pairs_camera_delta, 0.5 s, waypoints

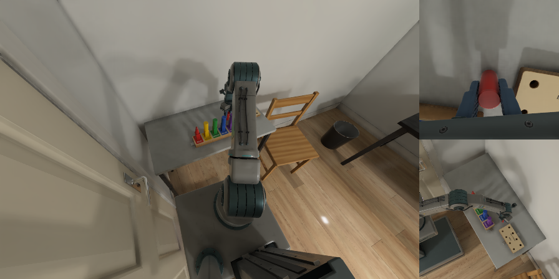R 127 -173 1010, 0 57 82, 79 -50 35, 27. Base. Head -19 55. Camera 774, 0 -57 -82

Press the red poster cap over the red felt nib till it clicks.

position x=-4 y=-16 z=-30 rotation rx=+0.2 ry=+0.5 rz=+0.3 grip=-26 | base forward=+0 left=+0 turn_left=+0.0
